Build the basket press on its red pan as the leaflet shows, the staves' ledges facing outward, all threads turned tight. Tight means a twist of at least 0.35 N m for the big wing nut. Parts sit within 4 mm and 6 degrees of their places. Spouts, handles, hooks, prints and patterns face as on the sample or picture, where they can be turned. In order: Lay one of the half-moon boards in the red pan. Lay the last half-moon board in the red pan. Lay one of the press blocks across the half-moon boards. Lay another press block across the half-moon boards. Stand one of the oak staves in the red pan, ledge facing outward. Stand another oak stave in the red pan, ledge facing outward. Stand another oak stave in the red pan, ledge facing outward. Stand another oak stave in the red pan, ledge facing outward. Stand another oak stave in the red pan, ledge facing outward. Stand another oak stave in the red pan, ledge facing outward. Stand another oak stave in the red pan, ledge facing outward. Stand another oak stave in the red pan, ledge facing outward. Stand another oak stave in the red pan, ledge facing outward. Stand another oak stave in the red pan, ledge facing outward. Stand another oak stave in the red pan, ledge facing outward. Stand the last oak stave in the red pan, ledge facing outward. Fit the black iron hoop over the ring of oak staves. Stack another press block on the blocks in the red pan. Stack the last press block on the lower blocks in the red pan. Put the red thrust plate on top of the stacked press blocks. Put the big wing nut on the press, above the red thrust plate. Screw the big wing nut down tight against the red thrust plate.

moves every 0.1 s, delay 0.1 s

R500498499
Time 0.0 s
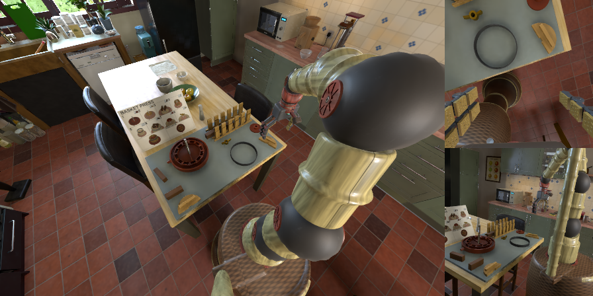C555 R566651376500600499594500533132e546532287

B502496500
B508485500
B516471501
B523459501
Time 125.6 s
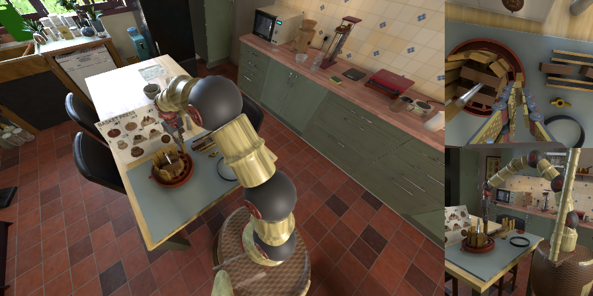C555 R438679379502600500563499577009e497553312

R493505490499492501500
R498503495
R501500498500499500500
hold
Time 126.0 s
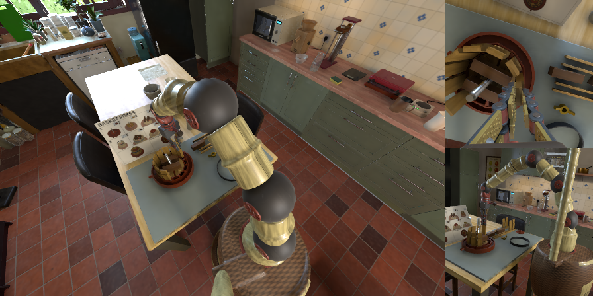C555 R436681376501600499558500582009e496554311

hold
R501501499
R501506499
R501509499500500501500
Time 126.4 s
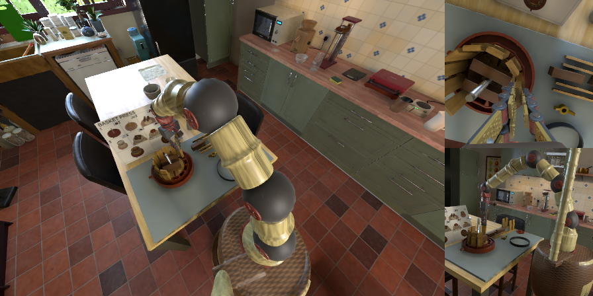C555 R436682376502600499557500582009e495554312

R501509499
R502508499
R502509499
R501509499
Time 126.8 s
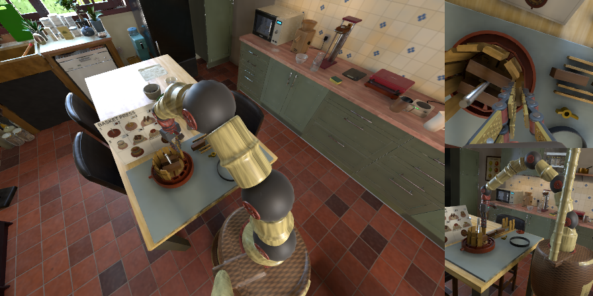C555 R436687376501600500557500582009e494556313

R501507499
R501503499
hold
hold
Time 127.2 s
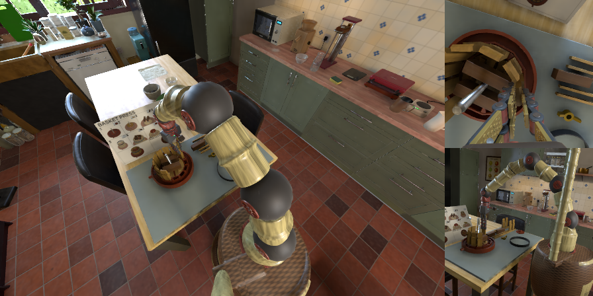C555 R436689376501600500558500582009e494557313

R502498498500500500510
hold
hold
hold
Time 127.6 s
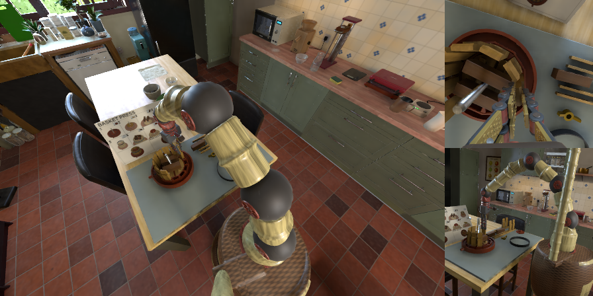C555 R436689376501600500558499582011e494557313

hold
hold
R501497500
R501491500
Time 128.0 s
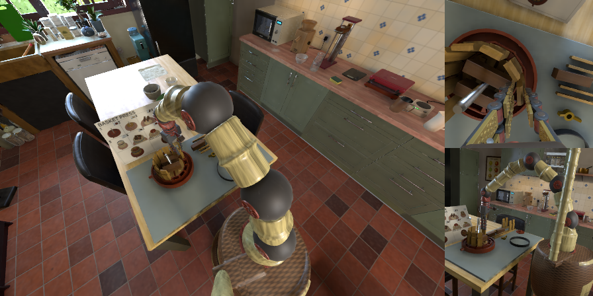C555 R436689376501600500558500582019e494557313

R502483500
R504476501500499500500
R509475504500497500500
R520479512500492500500
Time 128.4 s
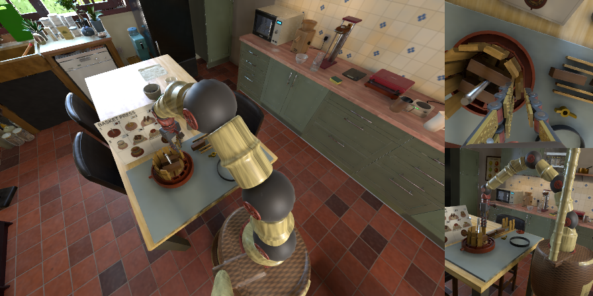C555 R437681377501600500556500583019e497554311

R532486521500487500511
R540492528500483500500
R544495530500481500500
R545498530500481500500
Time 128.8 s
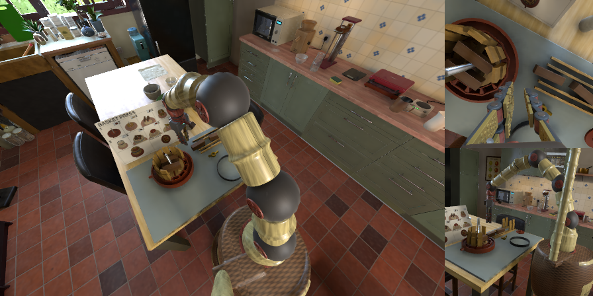C555 R451678388500600499536500593024e504552315

R545499530501481500500
R545500530501481500500
R545500530501480499500
R545501530500480499500
